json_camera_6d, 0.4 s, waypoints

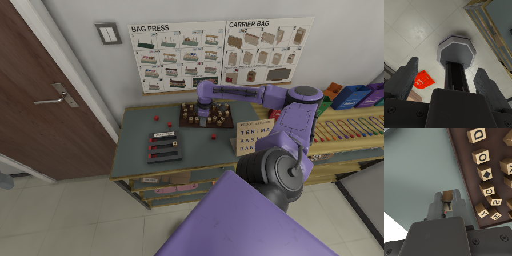R 59 -31 780, 0 63 78, 19 -77 61, 17. L -394 131 254, 0 63 78, 69 -56 46, 94. Head -46 51. Camera 686, 0 -63 -78
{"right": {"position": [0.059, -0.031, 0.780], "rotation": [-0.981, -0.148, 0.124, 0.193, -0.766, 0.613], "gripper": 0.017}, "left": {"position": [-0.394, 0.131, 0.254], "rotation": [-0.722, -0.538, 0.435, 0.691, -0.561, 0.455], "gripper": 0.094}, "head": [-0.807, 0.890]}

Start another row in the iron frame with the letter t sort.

{"right": {"position": [-0.048, -0.003, 0.761], "rotation": [-0.502, -0.675, 0.541, 0.865, -0.390, 0.316], "gripper": 0.000}, "left": {"position": [-0.394, 0.132, 0.254], "rotation": [-0.724, -0.536, 0.434, 0.690, -0.563, 0.455], "gripper": 0.094}, "head": [-0.806, 0.890]}
